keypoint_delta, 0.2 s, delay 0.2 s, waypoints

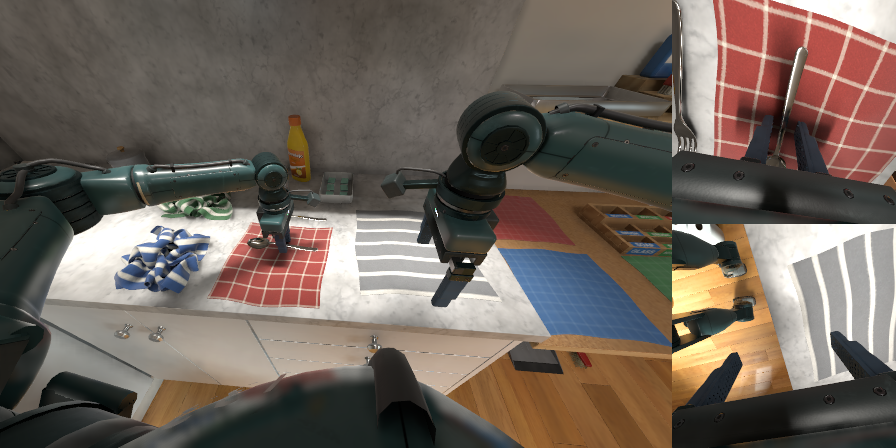R 153 288 222, -1 100 1, 9 -1 100, 110. L -134 429 401, -1 100 1, -8 1 -100, 28. Base. Head 12 42. Camera 1361, 0 67 74, 100 0 0

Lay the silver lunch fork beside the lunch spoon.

R501501498499501503499498503 L500485500500500500500500500 B500500500 E501500
